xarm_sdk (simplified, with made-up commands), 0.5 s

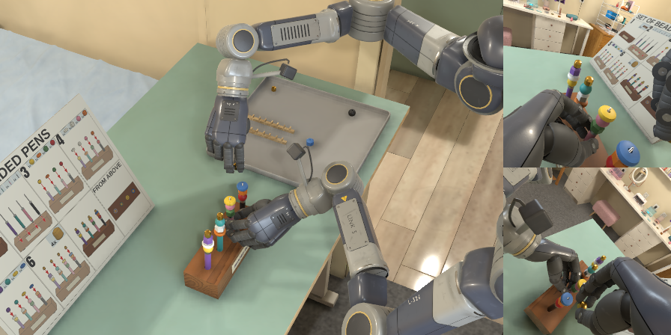R 537 -140 188, 0 1 -100, 3 100 1, 6, tips 15 34 125, 24 55 126, 6 55 126, -10 41 60, -21 40 54. L 538 -80 86, 74 -35 -57, -43 -90 0, 6, tips 15 -37 124, 22 -58 126, 4 -59 125, -12 -53 122, -27 -54 109. Base. Camera 393 808 1111, 9 -71 -70, -99 -12 0
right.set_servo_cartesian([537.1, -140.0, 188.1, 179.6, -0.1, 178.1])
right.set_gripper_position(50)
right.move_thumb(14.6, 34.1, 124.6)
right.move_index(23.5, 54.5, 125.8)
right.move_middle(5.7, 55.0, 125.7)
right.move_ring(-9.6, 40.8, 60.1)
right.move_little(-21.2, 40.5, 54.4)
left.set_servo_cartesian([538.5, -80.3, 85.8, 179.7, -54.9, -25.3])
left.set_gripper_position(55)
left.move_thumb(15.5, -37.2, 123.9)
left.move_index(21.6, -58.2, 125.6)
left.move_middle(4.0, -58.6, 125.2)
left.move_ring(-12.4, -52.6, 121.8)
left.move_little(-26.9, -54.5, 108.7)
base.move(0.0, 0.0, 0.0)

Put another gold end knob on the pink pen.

right.set_servo_cartesian([544.9, -84.2, 186.3, 179.7, 0.1, 190.2])
right.set_gripper_position(0)
right.move_thumb(13.8, 40.1, 123.6)
right.move_index(22.8, 51.4, 124.8)
right.move_middle(5.7, 52.4, 124.6)
right.move_ring(-9.7, 40.9, 59.8)
right.move_little(-20.9, 40.5, 54.6)
left.set_servo_cartesian([538.5, -80.2, 85.9, 179.6, -55.0, -25.2])
left.set_gripper_position(0)
left.move_thumb(16.8, -49.3, 119.9)
left.move_index(20.8, -50.9, 122.5)
left.move_middle(4.3, -53.1, 122.8)
left.move_ring(-12.4, -52.9, 121.7)
left.move_little(-27.1, -55.4, 108.7)
base.move(-0.1, -0.1, 0.0)
